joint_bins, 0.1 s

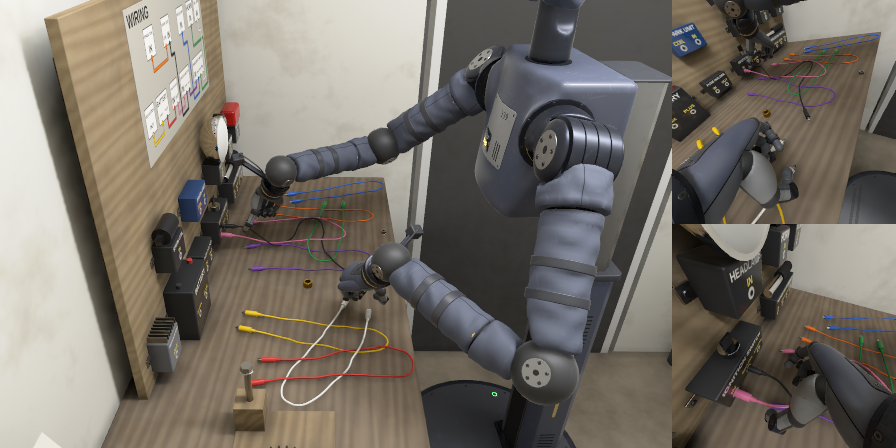R joints 45 22 -51 76 8 -97 138, 648 -238 69, 45 11 -89, -6 -99 -15, 46, tips 15 5 123, 15 89 124, 6 43 74, -10 40 66, -21 39 60. L joints 11 37 -43 121 46 -60 14, 359 50 48, -23 -25 -94, -74 67 1, 15, tips 17 -25 107, 17 -68 108, 6 -43 74, -10 -40 66, -21 -39 59. Torso joints 753. Base. Camera 466 983 781, -3 -86 -51, -100 3 1

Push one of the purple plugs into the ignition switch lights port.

127 126 128 131 128 124 128 123 128 128 128 128 128 128 128 128 128 128 128 128 128 128 128 128 128 128 128 128 128 128 40 128 128 128 128 128 128 128 128 128 128 128 128 128 128 128 128 128 128 128
